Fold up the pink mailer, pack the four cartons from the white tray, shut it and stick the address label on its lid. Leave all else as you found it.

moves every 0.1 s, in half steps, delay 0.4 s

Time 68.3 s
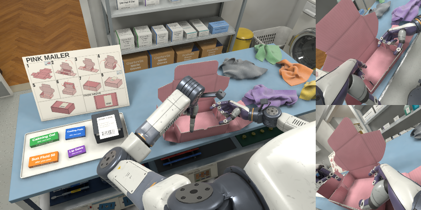C547 R568689412409532474473502596051t513501623i515592625m506544574r490540566l478539559e671656342 L534672390504597476487477404072t515512623i515395624m506456575r490460566l478461560e472645323

L407508514527552486500
Rt494502500i492504498 L403510515528550483500
L401516516526552482500
Rm501500500 L403530515524552479500
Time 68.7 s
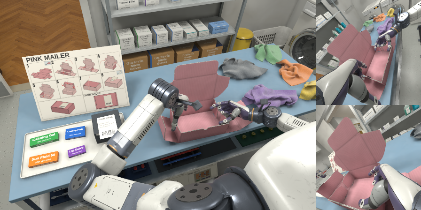C547 R568689412409532474473502596051t514502624i516592625m506544574r490540566l478539559e671657342 L521663386505600494450497413072t515512623i515395624m506456575r490460566l478461560e458642308

Rt494501500 L405542515522552476500
Rt495501500 L410552514518548474500
L427548514514540476500
Rt495500499 L462530509506524485500
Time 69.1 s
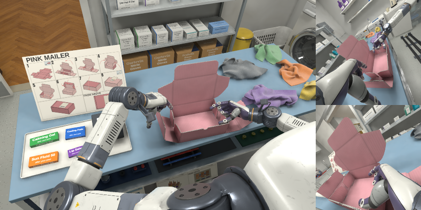C547 R568689412409532474473501596050t514503624i516593625m506544574r490540566l478539559e671657341 L502664388517598509424519438072t515512623i515395624m506456575r490460566l478461560e450638296

L491512507
Rm499500500
Rt495500500
Rt495500500
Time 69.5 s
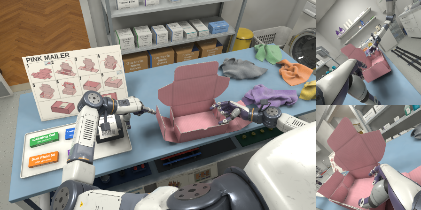C547 R568689411409532474473501596050t514503625i515592625m507544574r490540566l478539559e671657341 L484672390538592514414540469072t515512623i515395624m506456575r490460566l478461560e453641300

Ri493505498m500500501
L501504504500500500500
Rt496501500
hold
